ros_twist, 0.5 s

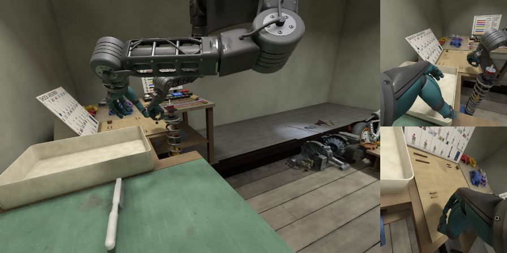R 348 -186 889, -23 -1 -97, 61 -78 -13, 2, tips 18 33 107, 18 57 108, 6 45 63, -11 43 55. L 480 128 1032, -43 -25 -87, -51 86 0, 91, tips 15 6 124, 21 -99 125, 4 -100 125, -13 -99 121. Base. Camera 517 737 1182, -33 -88 -35, -93 37 -7

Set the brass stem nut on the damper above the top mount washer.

right_twist: {linear: {x: 0.017, y: 0.050, z: 0.045}, angular: {x: 0.10, y: 0.34, z: 0.96}}
right_gripper: {position: 0.000}
right_thumb: {thumb_x: 0.000, thumb_y: 0.000, thumb_z: 0.000}
right_index: {index_x: 0.000, index_y: 0.000, index_z: 0.000}
right_middle: {middle_x: 0.000, middle_y: 0.000, middle_z: 0.000}
right_ring: {ring_x: 0.000, ring_y: 0.000, ring_z: 0.000}
left_twist: {linear: {x: 0.000, y: 0.000, z: 0.000}, angular: {x: 0.00, y: 0.00, z: 0.00}}
left_gripper: {position: 0.091}
left_thumb: {thumb_x: 0.000, thumb_y: 0.000, thumb_z: 0.000}
left_index: {index_x: 0.000, index_y: 0.000, index_z: 0.000}
left_middle: {middle_x: 0.000, middle_y: 0.000, middle_z: 0.000}
left_ring: {ring_x: 0.000, ring_y: 0.000, ring_z: 0.000}
cmd_vel: {linear: {x: 0.000, y: 0.000}, angular: {z: 0.000}}
